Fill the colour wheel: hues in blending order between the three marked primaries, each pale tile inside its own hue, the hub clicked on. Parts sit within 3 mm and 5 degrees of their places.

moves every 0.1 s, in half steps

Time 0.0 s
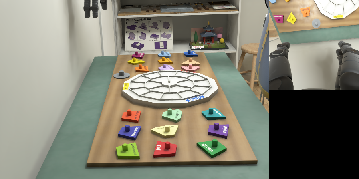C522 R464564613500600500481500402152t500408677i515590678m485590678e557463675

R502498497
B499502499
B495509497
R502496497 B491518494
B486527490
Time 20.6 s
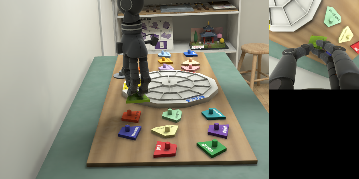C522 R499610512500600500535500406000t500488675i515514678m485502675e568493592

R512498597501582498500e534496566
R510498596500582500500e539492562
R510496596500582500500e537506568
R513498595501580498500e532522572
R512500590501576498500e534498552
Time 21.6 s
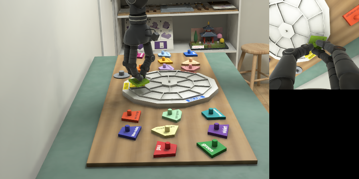C522 R503612552500600499428500431000t500488675i515514678m485502674e584494620

R501502498
R502500497503500500500
hold
hold
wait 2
R501496496
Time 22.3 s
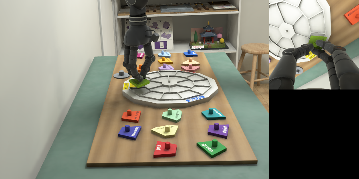C522 R503613553500600500428500431000t500488675i515514678m485502674e583494619

R499496494
R499498494
hold
hold
hold
R505504496500498500500
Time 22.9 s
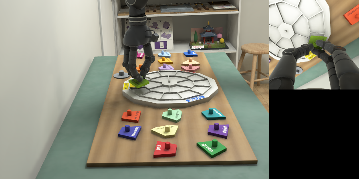C522 R503613552500600500428500431000t500488675i515514678m485502674e583495619

R508510496500496500500
R507514497500496500500
R504514498
R502512497
R500506497
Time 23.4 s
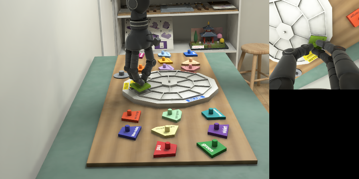C522 R504617552500600500429500429000t500488675i515514678m485502674e582497620

hold
hold
hold
R501502498
R503506500t500509497i500485494
R503510500
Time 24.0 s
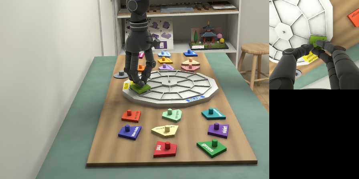C522 R504618552501600500429500429000t500488675i515514678m485502674e582498620

R501510498
R500510497
R501508496
R502504497
hold
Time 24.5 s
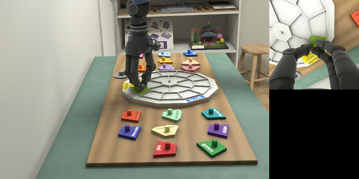C522 R504621552500600500429500429000t500487676i515514678m485502674e581499621

hold
Rt500505498i500493497m500499500
R501498498t500501500i500499500m500500501
R500496497t500498500i500502500m500502500
Rt500497500i500503500m500503500
R502494497t500496500i500503500m500505500
R502490497t500492500i500508500m500513501
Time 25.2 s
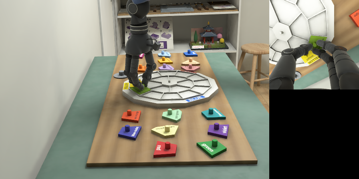C522 R504620552501600500429500429006t500483676i515517678m485505675e581499620

R501482498t500491500i500508500m500517502e504490498
R501474498i500505500m500515503e505486496
R501466496i500502500m500510502e505484496
R498466489m500505501e503486492
R491476464500498500500e488492476
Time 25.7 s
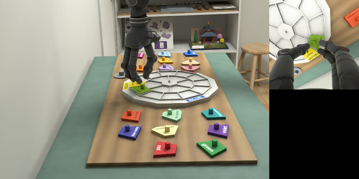C522 R504613551500600500429500429025t500475676i515523678m485522678e583495619

R485490435500496500500e469500458
R477498402500496500500m500501500e449506434
R472500381500494500500e442508416
R468502373500494500500e441510408
R470504377500494503500e443514407
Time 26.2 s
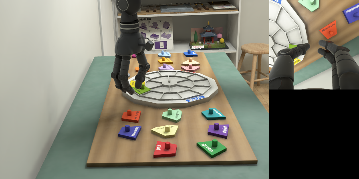C522 R497613526501600500432500426026t500475676i515523678m485523678e571495600

R476514399500496503500e453518425
R483522421499496502500e462524440
R488518452
R496512475
R500506490
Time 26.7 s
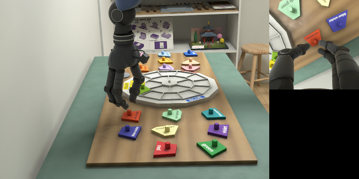C522 R492618509500600500434500425026t500475676i515523678m485523678e563498586

R501504496
hold
hold
hold
R502506497t500504500i500495500m500496500
R502514497
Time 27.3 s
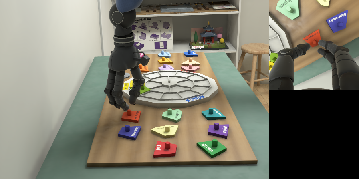C522 R492619508500600500434500425025t500476676i515523678m485523678e562499587

R500524497t500504500i500494499
R500528497t500504500i500494499m500496500
R501524498t500504500i500495500m500496500
R501514498t500504500i500496500m500496500
R501504498t500504500i500496500m500496500
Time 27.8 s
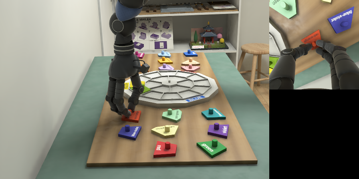C522 R492625508500600500434500425011t500482676i515515678m485516678e560503587

Rt500504500i500499500m500496500
Rt500504500i500501500m500496500
Rt500502500m500496500
Rt500499500m500496500
Ri500499500m500496500
Rm500496500
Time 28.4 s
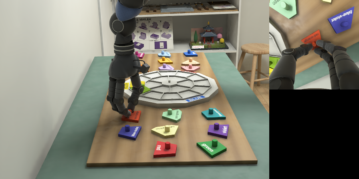C522 R492625508500600500434500425006t500484676i515515678m485510678e560503587

Rt500502499i500498499m500499499
Rt500508497i500495498m500497498
R501500498t500512495i500491496m500494496
R501496498t500513495i500490496m500493497
R502494497t500511496
R502484497t500509496i500489496
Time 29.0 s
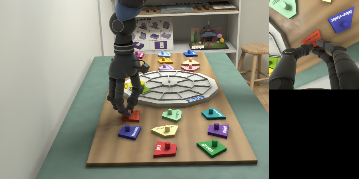C522 R492625508500600500434500425000t500488675i515515678m485503674e560503587

R501470498i500488496e506480492
R503446502503496500500
R509430511503492500500
R521440540500478500500
R533462571498460499500
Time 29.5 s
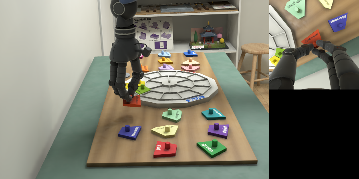C522 R494612512500600500441500420000t500488675i515515678m485502674e566494589

R542480599500446500500e555466574
R550492612501438498500e563466580
R555496619501434498500e570470585
R557498620501432498500e571476583
R556496621501432498500e573478580
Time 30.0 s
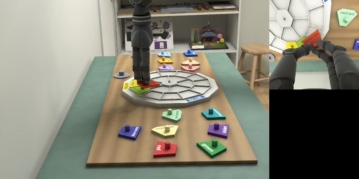C522 R507610542499600500493500400000t500488675i515515678m485502674e584485612

R552496619501434498500e575480574
R554498620501432498500e577482570
R554496617501432498500e579484564
R552496616503434500500e577486560
R549498609503438500500
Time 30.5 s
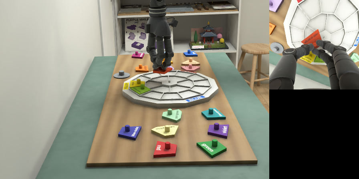C522 R521610574500600500553500415000t500488675i515515678m485502674e606480631

R542502592501448498500e558520564
R531508569501460498500e539548565
R518508543503476500500e519548548
R509506519503488500500e505536528
R503500502
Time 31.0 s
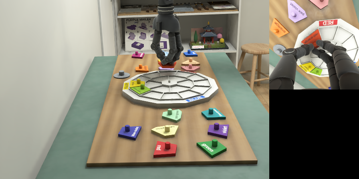C522 R529612591500600500577500436000t500488675i515515678m485502674e617487645

R502500497
Rt500508497i500487495
hold
hold
R501506496500502500500
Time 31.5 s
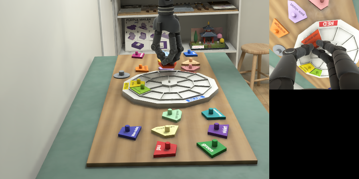C522 R529613591500600500577500436000t500488675i515515678m485502674e617488645

R500514493500506500500
R500518493
R501516496
R501512498
R501506498
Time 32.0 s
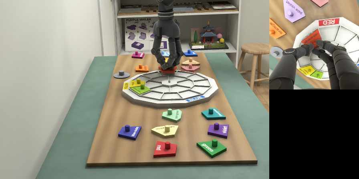C522 R529617591500600500575500434000t500488675i515515678m485502674e615491645

hold
R502498497
hold
hold
R501502498
R501506498
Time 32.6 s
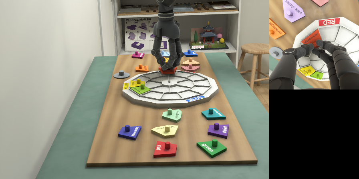C522 R529618590500600500575500434000t500488675i515515678m485502674e614491646

R501508498
R501510498
R502510497
R501508496
hold
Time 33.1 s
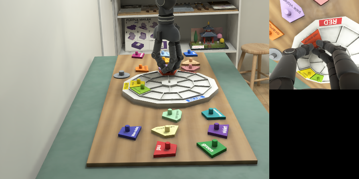C522 R529621591500600500575500434000t500488676i515514677m485502674e613493646

hold
R501500498t500507497i500491496
R501498498t500502499i500497499m500499500
Rt500499500i500501500m500501500
R502496497t500498500i500502500m500502500
R502494497t500497500i500503500m500504500
R500490497t500496500i500504500m500505500
R500482497t500489500i500509500m500516502
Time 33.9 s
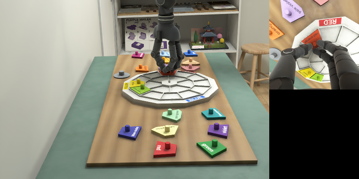C522 R529620591500600500575500434007t500483676i515518678m485506674e614493646

R501474498t500491501i500507501m500516503
R502466501i500504501m500514503e511482495
R498464506i500501500m500508502
R488474531
R477488562
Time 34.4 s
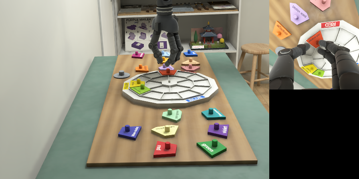C522 R527613596500600500575500434026t500475677i515524678m485523678e617489646

R467498594500498500500
R460498614500496500500m500501500e508512513
R456496623500496500500e503510507
R454494625502496501500
R454496625503496502500e488538516
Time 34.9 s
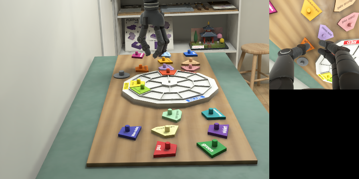C522 R516613627500600499577499437026t500475677i515524678m485524678e619492649

R454496625504496501500e479544515
R456500626503496500500e470536503
R454498625502496501500e464524491
R455498621503496502500
R457502614503496502500
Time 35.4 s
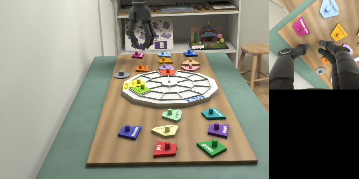C522 R503613661501600499580499440026t500475677i515524678m485524678e612499649

R463514599
R472522576504498501500
R483520544e468546499
R492512519503498502500e481538506
R498506506e489524505
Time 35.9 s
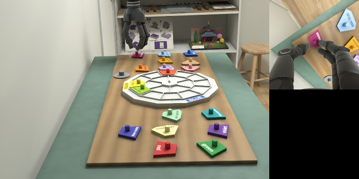C522 R498618676500600499581499441026t500475677i515524678m485524678e604508647

Re490514500
R501500496
hold
hold
hold
R501504496t500504500i500496500m500496500
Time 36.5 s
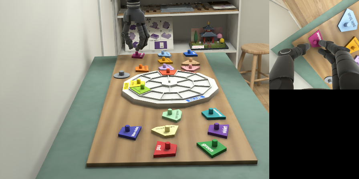C522 R498619676500600500581500441026t500475677i515524678m485524678e604509648

R499512494t500505500m500495500
R499522494t500505500i500496500
R501526496t500505500i500496500m500495500
R504522495t500505500i500496500m500495500
R502514497t500505500i500496500m500495500
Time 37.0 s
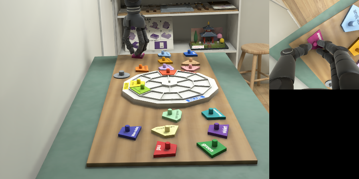C522 R498625675500600500581500441013t500482677i515518678m485517678e603512649

Rt500505500i500495500m500495500
Rt500505500i500501500m500495500
Rt500505500i500501500m500495500
Rt500501500i500501500m500495500
Rt500499500m500495500
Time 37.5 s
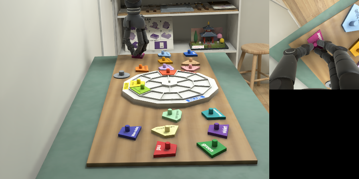C522 R497625675500600500581500441004t500488677i515518678m485510678e603512649

Rt500505498i500495499m500498499
Rt500510496i500492497m500495497
Rt500514494i500489496m500493496
hold
R502498497i500489496
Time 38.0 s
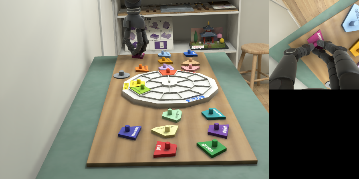C522 R498625675500600500581500441000t500490676i515517678m485503675e603512649

hold
R502494497
R502484497
R501472496
R503446492
